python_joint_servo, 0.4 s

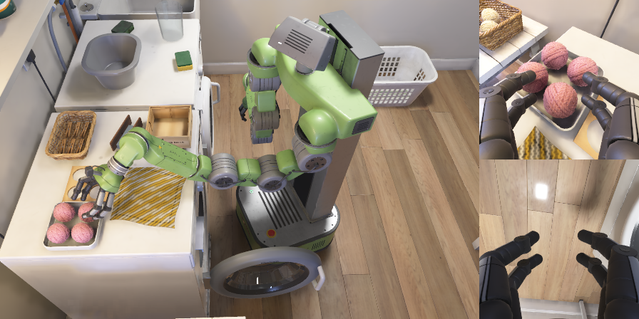R joints 104 -29 37 96 134 128 40, 10 -482 421, -1 -3 -100, 99 -17 0, 50, tips 18 -33 146, 18 33 147, -18 33 147, -18 -33 146. L joints -13 51 42 41 8 -101 141, 806 135 925, 79 23 -57, 28 -96 0, 61, tips 18 38 147, 18 -39 146, -18 -40 147, -18 42 147. Torso joints 355. Base. Camera 585 845 1914, -22 -57 -79, -93 36 0
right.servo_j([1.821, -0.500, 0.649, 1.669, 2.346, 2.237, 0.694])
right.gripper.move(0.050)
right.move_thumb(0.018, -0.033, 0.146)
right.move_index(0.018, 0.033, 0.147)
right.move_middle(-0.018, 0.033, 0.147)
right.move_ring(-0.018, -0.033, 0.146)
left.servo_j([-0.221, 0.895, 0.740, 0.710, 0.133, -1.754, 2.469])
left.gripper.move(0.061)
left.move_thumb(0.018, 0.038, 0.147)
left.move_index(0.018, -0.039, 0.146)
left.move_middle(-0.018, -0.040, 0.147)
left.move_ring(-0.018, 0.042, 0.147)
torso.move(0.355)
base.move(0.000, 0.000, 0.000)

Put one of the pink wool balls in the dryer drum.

right.servo_j([1.820, -0.501, 0.649, 1.669, 2.346, 2.237, 0.694])
right.gripper.move(0.051)
right.move_thumb(0.018, -0.034, 0.146)
right.move_ring(-0.018, -0.034, 0.147)
left.servo_j([-0.220, 0.894, 0.709, 0.702, 0.110, -1.703, 2.462])
left.gripper.move(0.043)
left.move_thumb(0.018, 0.032, 0.147)
left.move_index(0.018, -0.028, 0.146)
left.move_middle(-0.018, -0.035, 0.147)
left.move_ring(-0.018, 0.035, 0.146)
